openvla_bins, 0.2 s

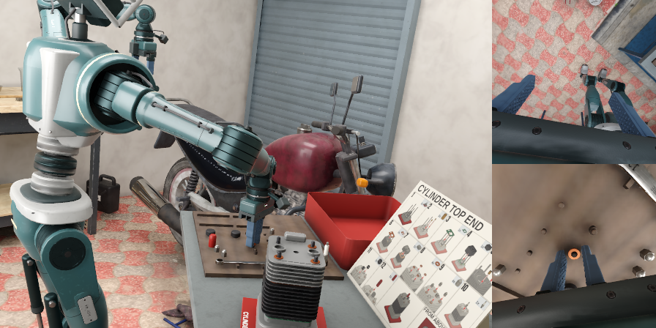R 19 206 1416, -11 96 26, -50 17 -85, 24. L -358 -300 1806, -11 96 26, 56 28 -78, 110. Base. Camera 592, 12 -96 -26

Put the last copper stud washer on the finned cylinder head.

128 128 128 128 128 128 0 128 128 128 128 128 128 255 128 128 128
